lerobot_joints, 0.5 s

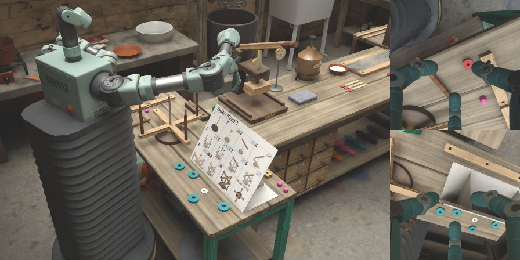R joints 106 54 -95 82 -124 122 -76, 531 -389 1094, -1 0 -100, -46 -89 0, 47, tips 0 -31 146, 27 16 147, -27 15 147. L joints 80 49 -99 134 -137 99 133, 346 199 894, -1 0 -100, 23 97 0, 51, tips 0 33 147, 29 -17 147, -29 -17 147. Torso joints 402. Base. Camera -792 -1312 1959, 63 53 -56, 64 -77 -1
{"right_j1.pos": 105.7, "right_j2.pos": 53.8, "right_j3.pos": -95.4, "right_j4.pos": 82.2, "right_j5.pos": -123.8, "right_j6.pos": 122.3, "right_j7.pos": -76.0, "right_grip.pos": 33, "right_thumb_x.pos": 0.0, "right_thumb_y.pos": -31.3, "right_thumb_z.pos": 146.3, "right_index_x.pos": 27.1, "right_index_y.pos": 15.9, "right_index_z.pos": 146.8, "right_middle_x.pos": -26.9, "right_middle_y.pos": 15.4, "right_middle_z.pos": 146.5, "left_j1.pos": 80.0, "left_j2.pos": 49.1, "left_j3.pos": -99.3, "left_j4.pos": 134.0, "left_j5.pos": -136.8, "left_j6.pos": 99.1, "left_j7.pos": 132.9, "left_grip.pos": 36, "left_thumb_x.pos": 0.0, "left_thumb_y.pos": 32.8, "left_thumb_z.pos": 146.6, "left_index_x.pos": 29.0, "left_index_y.pos": -16.9, "left_index_z.pos": 146.8, "left_middle_x.pos": -28.9, "left_middle_y.pos": -17.0, "left_middle_z.pos": 146.7, "t1.pos": 402.0, "forward.pos": 0.0, "left.pos": 0.0, "turn_left.pos": 0.0}

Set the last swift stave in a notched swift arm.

{"right_j1.pos": 105.6, "right_j2.pos": 53.9, "right_j3.pos": -95.3, "right_j4.pos": 82.2, "right_j5.pos": -123.8, "right_j6.pos": 122.2, "right_j7.pos": -75.9, "right_grip.pos": 33, "right_thumb_x.pos": 0.0, "right_thumb_y.pos": -31.2, "right_thumb_z.pos": 146.0, "right_index_x.pos": 26.9, "right_index_y.pos": 16.0, "right_index_z.pos": 146.2, "right_middle_x.pos": -27.1, "right_middle_y.pos": 15.7, "right_middle_z.pos": 146.6, "left_j1.pos": 80.1, "left_j2.pos": 49.0, "left_j3.pos": -99.3, "left_j4.pos": 133.9, "left_j5.pos": -136.7, "left_j6.pos": 99.1, "left_j7.pos": 132.9, "left_grip.pos": 36, "left_thumb_x.pos": 0.0, "left_thumb_y.pos": 32.7, "left_thumb_z.pos": 146.6, "left_index_x.pos": 29.6, "left_index_y.pos": -17.3, "left_index_z.pos": 147.3, "left_middle_x.pos": -29.5, "left_middle_y.pos": -17.4, "left_middle_z.pos": 147.2, "t1.pos": 402.0, "forward.pos": 0.6, "left.pos": -2.8, "turn_left.pos": 0.8}
